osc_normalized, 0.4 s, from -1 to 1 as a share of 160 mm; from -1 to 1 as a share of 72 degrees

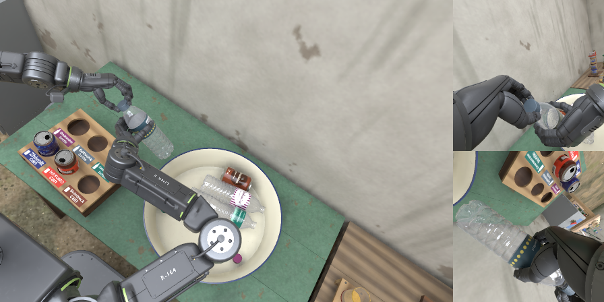R 525 27 323, 100 4 -8, -8 77 -63, 44, tips 14 11 104, 18 68 105, 4 67 105, -10 67 102, -23 66 92. L 501 74 395, 13 -60 -79, -81 39 -43, 22, tips 14 -21 104, 18 -55 106, 3 -56 104, -10 -50 102, -23 -52 92. Base. Camera 141 -340 1119, 50 14 -86, 54 -82 18

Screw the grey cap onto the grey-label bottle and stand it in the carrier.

[0.000, 0.000, 0.000, 0.000, 0.000, 0.000, 0.27, 0.000, 0.000, 0.000, 0.000, 0.000, 0.000, -0.001, 0.006, 0.007, 0.000, 0.000, 0.000, -0.003, 0.007, 0.000, -0.004, 0.012, -0.006, 0.082, -0.316, -0.429, 0.81, -0.012, 0.000, 0.001, 0.000, 0.000, 0.000, 0.000, 0.000, 0.000, 0.000, 0.000, 0.000, 0.000, 0.000, 0.000, 0.000, 0.000, 0.000]
